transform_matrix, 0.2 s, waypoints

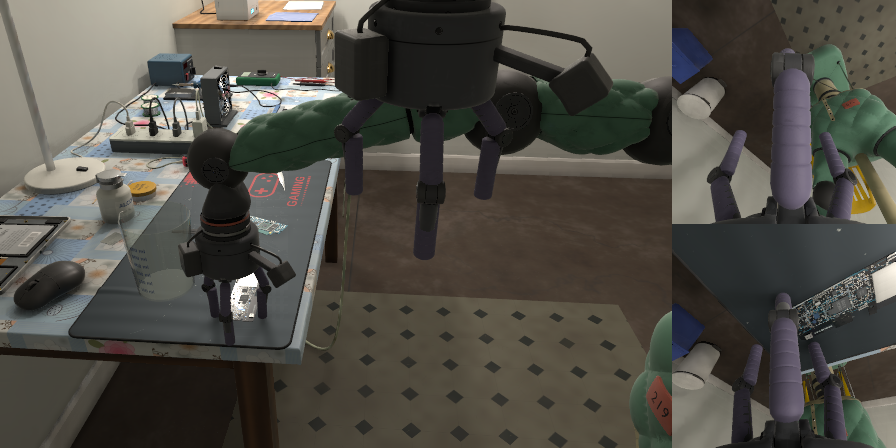R 748 -115 17, 0 5 -100, 4 -100 -5, 67. L 520 121 331, 0 0 -100, 0 -100 0, 102. Camera 551 480 528, 7 -86 -50, -100 -8 0
right matrix: 0.999 0.044 0.001 0.748 0.044 -0.998 0.049 -0.115 0.003 -0.049 -0.999 0.017; gripper: 0.067
left matrix: 1.000 0.000 -0.002 0.520 0.000 -1.000 -0.002 0.121 -0.002 0.002 -1.000 0.331; gripper: 0.102

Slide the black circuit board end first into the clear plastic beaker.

right matrix: 0.999 0.045 0.002 0.749 0.044 -0.998 0.049 -0.115 0.004 -0.049 -0.999 0.011
left matrix: 1.000 0.000 -0.001 0.520 0.000 -1.000 0.000 0.121 -0.001 0.000 -1.000 0.331
